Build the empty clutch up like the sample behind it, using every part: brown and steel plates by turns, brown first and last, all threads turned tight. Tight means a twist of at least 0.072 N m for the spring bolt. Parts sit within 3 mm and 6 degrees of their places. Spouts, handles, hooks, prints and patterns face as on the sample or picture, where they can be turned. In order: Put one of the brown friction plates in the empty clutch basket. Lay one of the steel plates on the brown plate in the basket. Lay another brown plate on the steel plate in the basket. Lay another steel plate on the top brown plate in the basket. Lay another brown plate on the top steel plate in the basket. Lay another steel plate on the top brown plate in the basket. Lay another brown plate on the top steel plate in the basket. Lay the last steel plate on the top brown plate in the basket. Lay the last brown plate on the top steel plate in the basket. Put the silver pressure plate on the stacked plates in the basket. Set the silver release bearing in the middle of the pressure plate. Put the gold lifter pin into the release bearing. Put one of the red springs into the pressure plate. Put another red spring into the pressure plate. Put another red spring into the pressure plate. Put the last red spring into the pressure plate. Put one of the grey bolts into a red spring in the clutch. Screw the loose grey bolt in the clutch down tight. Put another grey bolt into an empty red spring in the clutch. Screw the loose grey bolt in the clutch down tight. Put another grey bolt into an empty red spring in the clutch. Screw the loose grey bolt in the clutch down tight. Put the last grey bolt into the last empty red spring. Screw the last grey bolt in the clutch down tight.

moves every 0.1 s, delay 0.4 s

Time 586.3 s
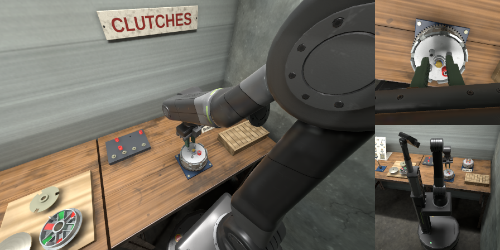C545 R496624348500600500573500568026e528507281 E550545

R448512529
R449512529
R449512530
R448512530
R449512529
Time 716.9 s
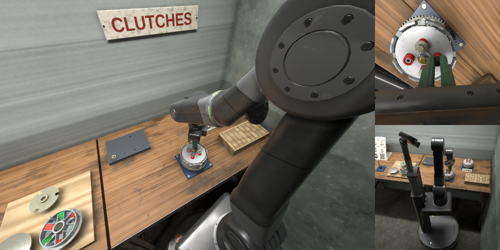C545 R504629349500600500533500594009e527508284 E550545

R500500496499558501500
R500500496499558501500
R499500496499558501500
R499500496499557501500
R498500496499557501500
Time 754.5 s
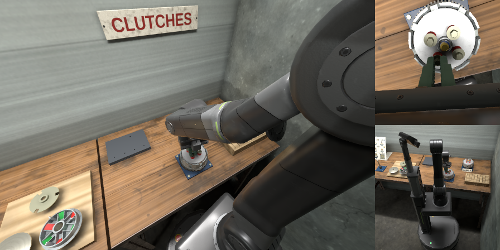C545 R501629337500600500599500516009e531507276 E550545

R500500499500558500500
R500500499500558500500
R500500499500558501500
R500500499500558501500
R500500499500558500500
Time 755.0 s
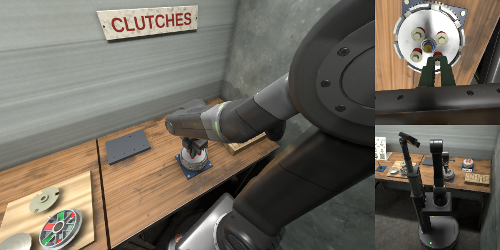C545 R501629337500600500560500420009e531507276 E550545

R500500499500554500510
R500500499500533500507
R500500499500511500500
hold
R501500500500496501500
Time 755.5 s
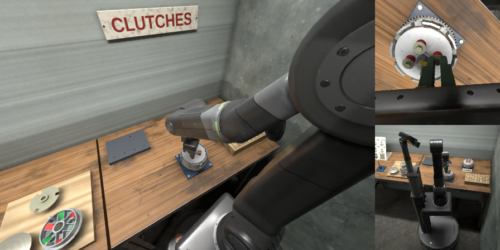C545 R501629336500600500457500410009e531507276 E550545

R501500500500476501500
R501499500500454500500
R501499500500444500500
R500500500500443500500
R501500500500443500500
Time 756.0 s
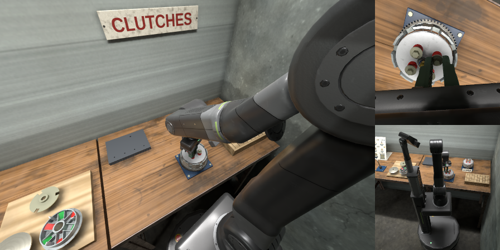C545 R501629336500600500446500416016e531507276 E550545

R501499499500442500500
R501499499500442500500
R501500500500442500500
R501500500500442500500
R501500500500442500500
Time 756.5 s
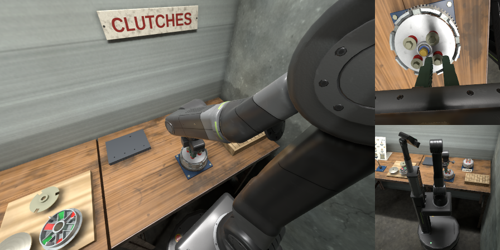C545 R501629336500600500546500411016e531507276 E550545

R501500499500443500500
R501500499500443500500
R500499500500442500500
R500499500500442500500
R501500500499442500500
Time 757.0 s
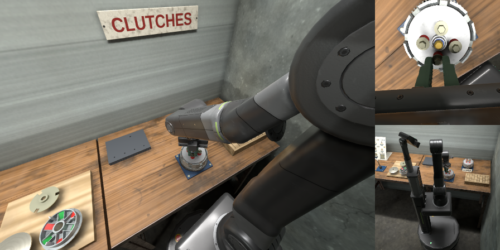C545 R501629336500600500600500500016e531507276 E550545

R501500499500442500500
R501500500500443500500
R501499500500443500500
R501500500500442500500
R501500499500442500500
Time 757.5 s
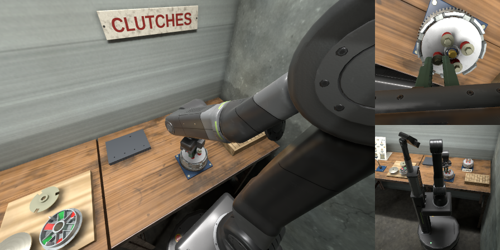C545 R501629336500600499546500589016e531507276 E550545

R501500499500442500500
R501499500500442500500
R501499500500443500500
R501500500500447501484
R501500500500466501500
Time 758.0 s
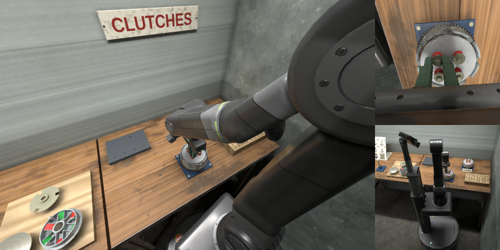C545 R501629336500600500442501582016e531507276 E550545

R501500499500488500500
hold
hold
hold
hold
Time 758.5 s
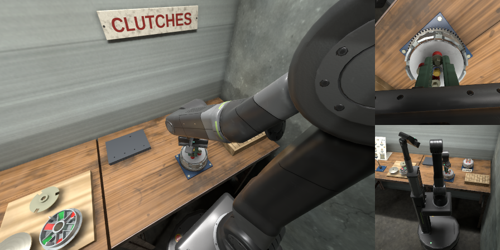C545 R501629336500600500401500511010e531507276 E550545

hold
R500500499500524500500
R500500499500548500500
R501500499500557500500
R501500499500558500500
R501500499500558500500
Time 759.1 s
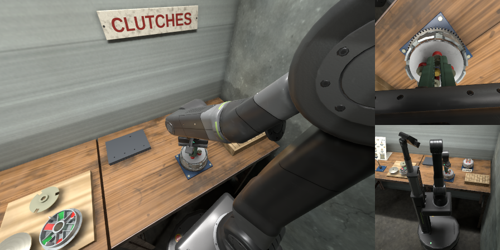C545 R501629336500600500401500511009e531507276 E550545

R501500499500558500500
R501500499500558500500
R501500499500558500500
R501500499500558500500
R501500499500558500500
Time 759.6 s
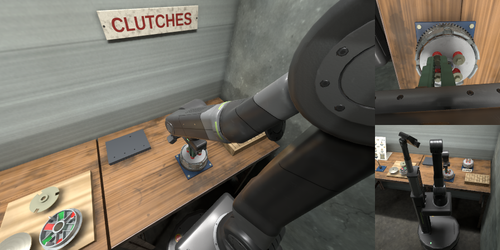C545 R501629336500600500456500590009e531507276 E550545

R501500499500557500500
R501500499500557500500
R501500499500558500500
R501500499500558500500
R501500499500558500500
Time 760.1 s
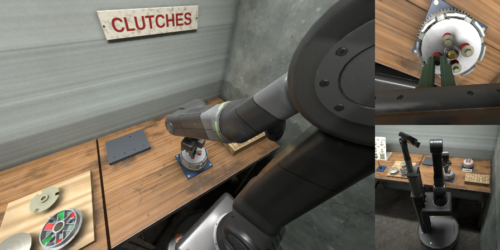C545 R501629336500600500560500580009e531507276 E550545

R500500499500558500500
R500500499500557500500
R500500499500557500500
R500500499500558500500
R500500499500557500500
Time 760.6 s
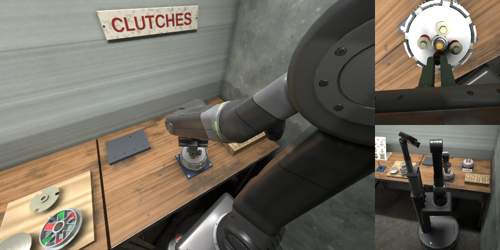C545 R501629337500600500599500484009e531507276 E550545

R500500499500551500500
R500500499500545501500
R500500499500542501500
R500500499500539500500
R501500499500525500500
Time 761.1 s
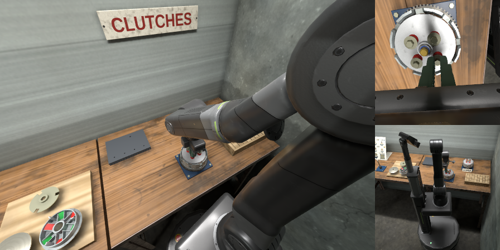C545 R501629336501600500532499405009e530507276 E550545

R501500499
R501500499500502500500
hold
hold
R501500499500500500510
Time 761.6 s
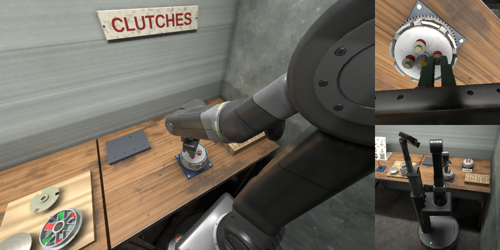C545 R501629337500600500464500407010e531507276 E550545

R501500499500500500508
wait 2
R501499500
R501495500500496500500
R501490500500490500500
R501483499500477500500
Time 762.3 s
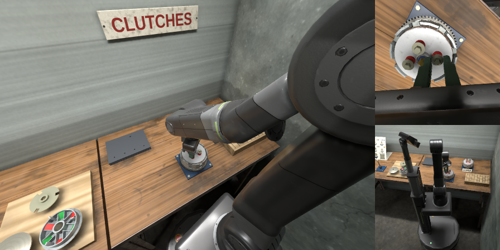C545 R501629336500600500462500407020e531507276 E550545

R500476500500463500500
R500471500500452500500
R501469500500446500540
R503470501500443500540
R505471503500442500540
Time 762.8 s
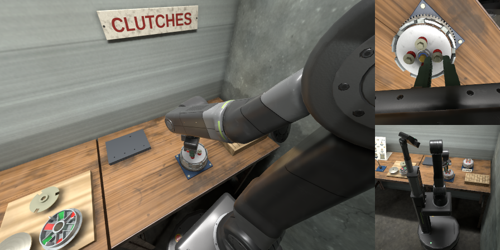C545 R501625336500600500479500402018e533506274 E550545

R507475505499442500540
R509480507499445500540
R507490506500455500540
R505498503500467500530
R503501501500482500500
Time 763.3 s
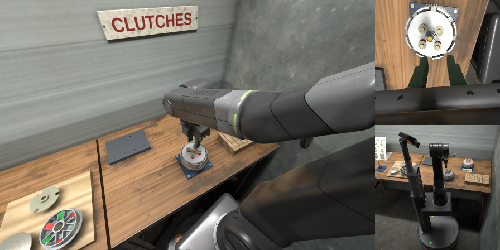C545 R501609337500600500572500430041e540506265 E550545

R501501500
hold
hold
hold
hold
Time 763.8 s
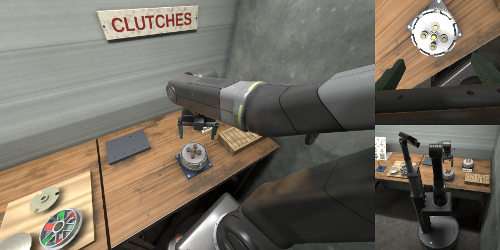C545 R504604339500600500600500495110e541506264 E550545

hold
hold
hold
hold
hold
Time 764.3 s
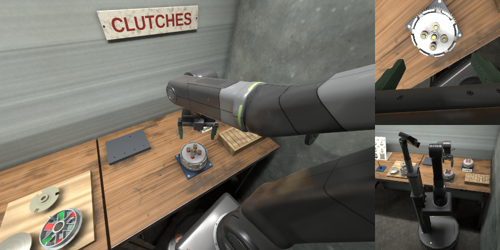C545 R504604339500600500600500496110e541506264 E550545

hold
hold
hold
hold
hold
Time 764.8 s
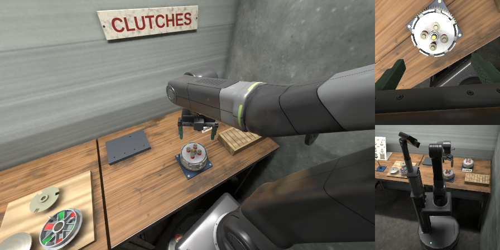C545 R504604339500600500600500496110e541506264 E550545

done
